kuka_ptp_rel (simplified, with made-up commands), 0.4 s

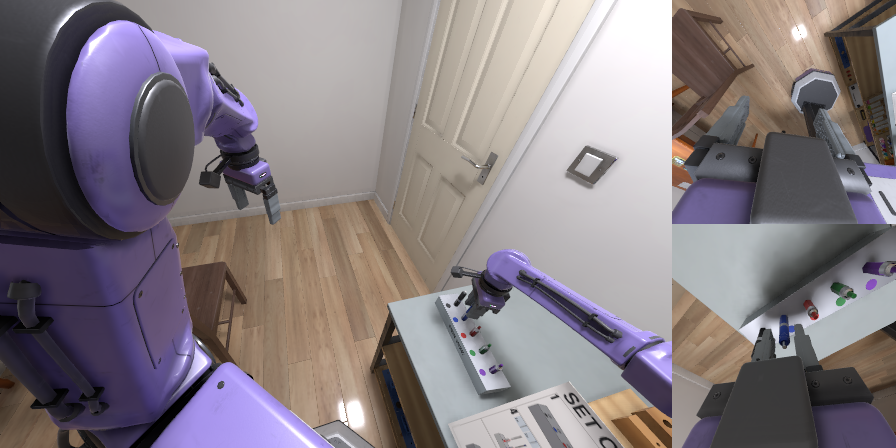R joints 87 23 73 66 -60 -86 142, 603 -144 119, 0 0 -100, -97 -26 0, 30. L joints 170 -14 -38 113 42 -81 -21, 382 411 422, 0 0 -100, 0 -100 0, 94. Torso joints 795. Base. Camera 122 42 757, 63 37 -68, 51 -86 0

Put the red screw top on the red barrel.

R: PTP_REL {A1 2.07, A2 0.84, A3 0.34, A4 1.63, A5 1.65, A6 -2.13, A7 -1.22}
R: GRIP(32.4)
L: PTP_REL {A1 0.05, A2 -0.02, A3 -0.02, A4 0.06, A5 -0.01, A6 0.02, A7 -0.04}
